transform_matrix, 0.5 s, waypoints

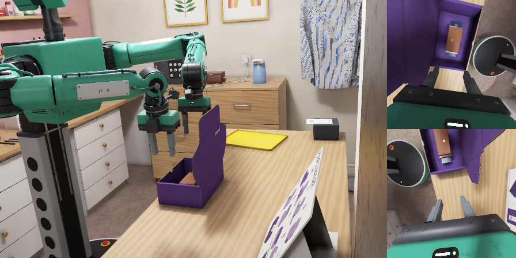R 638 -221 224, -2 12 -99, 99 12 -1, 45. L 594 62 197, 2 -10 -99, -99 -11 -1, 61. Base. Camera 1219 -1079 586, -47 84 -28, 88 46 -8
right matrix: -0.115 0.993 -0.022 0.638 0.986 0.117 0.119 -0.221 0.120 -0.008 -0.993 0.224; gripper: 0.045
left matrix: 0.112 -0.994 0.020 0.594 -0.988 -0.114 -0.102 0.062 0.103 -0.008 -0.995 0.197; gripper: 0.061
base: 0.000 0.000 0.000

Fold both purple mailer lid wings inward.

right matrix: -0.115 0.993 -0.022 0.671 0.986 0.116 0.118 -0.182 0.120 -0.009 -0.993 0.249
left matrix: 0.112 -0.993 0.023 0.630 -0.983 -0.114 -0.143 0.140 0.145 -0.007 -0.989 0.249; gripper: 0.055
